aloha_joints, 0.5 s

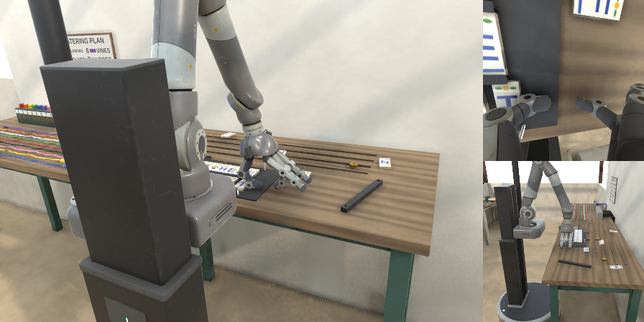R joints -14 12 -18 144 -28 29 98, 371 -74 875, 0 -21 -98, 0 -98 21, 40, tips 0 -33 157, 30 120 161, 0 30 160, -30 124 157. Torso joints 731. Base. Camera -538 -505 1382, 80 46 -38, 47 -88 -6
[-0.247, 0.203, -0.307, 2.522, -0.493, 0.509, 1.719, 0.26, 0.000, -0.033, 0.157, 0.030, 0.120, 0.161, 0.000, 0.030, 0.160, -0.030, 0.124, 0.157, 0.731, 0.000, 0.000, 0.000]

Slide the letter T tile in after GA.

[-0.291, 0.200, -0.289, 2.523, -0.492, 0.525, 1.770, 0.26, 0.000, -0.033, 0.158, 0.030, 0.125, 0.156, 0.000, 0.030, 0.160, -0.030, 0.124, 0.157, 0.731, 0.000, 0.000, 0.000]
